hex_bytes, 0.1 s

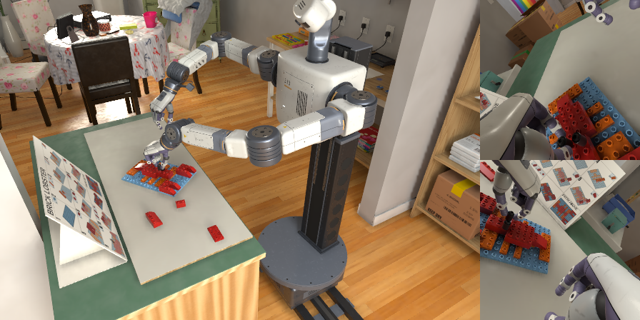R -318 761 1311, 0 100 0, -72 0 -69, 13, tips 15 27 124, 15 67 125, 6 44 74, -10 40 66, -21 39 59. L -307 813 1101, -6 100 2, 90 7 -42, 2, tips 15 -36 124, 15 -61 125, 7 -45 63, -10 -43 56, -22 -41 51. Base. Camera 888, 0 58 81, 100 1 0

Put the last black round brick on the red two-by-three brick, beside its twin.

800800800800800800DB8800800800800800800800800800800800800800800800805802810800800800FFF800800800800800800800800800800800800800800800800800800
